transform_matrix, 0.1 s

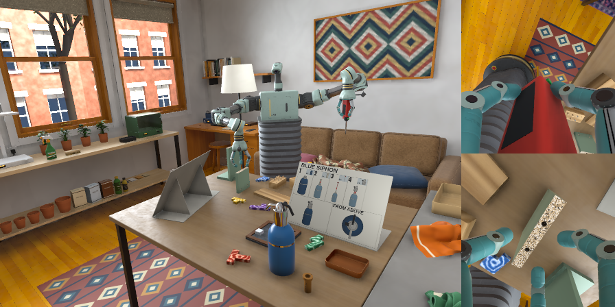R 574 -274 169, 1 2 -100, -48 -88 -2, 57, tips 0 -41 146, 29 17 146, -30 17 146. L 418 393 417, 0 0 -100, 96 28 0, 39, tips 0 24 145, 21 -19 145, -28 -7 145. Base. Camera 2320 -178 705, -96 -9 -26, -7 100 -7
right matrix: 0.877 -0.481 0.013 0.574 -0.481 -0.876 0.018 -0.274 0.002 -0.022 -1.000 0.169; gripper: 0.057; thumb: 0.000 -0.041 0.146; index: 0.029 0.017 0.146; middle: -0.030 0.017 0.146
left matrix: -0.281 0.960 -0.001 0.418 0.960 0.281 0.001 0.393 0.001 -0.001 -1.000 0.417; gripper: 0.039; thumb: 0.000 0.024 0.145; index: 0.021 -0.019 0.145; middle: -0.028 -0.007 0.145
base: 0.000 0.000 0.000

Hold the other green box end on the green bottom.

right matrix: 0.876 -0.482 0.003 0.574 -0.482 -0.876 0.001 -0.273 0.002 -0.002 -1.000 0.168; gripper: 0.059; thumb: 0.000 -0.038 0.146; index: 0.033 0.019 0.146; middle: -0.033 0.019 0.146
left matrix: -0.281 0.960 -0.001 0.417 0.960 0.281 0.001 0.392 0.001 -0.001 -1.000 0.419; gripper: 0.024; thumb: 0.000 -0.013 0.120; index: -0.022 0.010 0.104; middle: 0.023 0.014 0.102
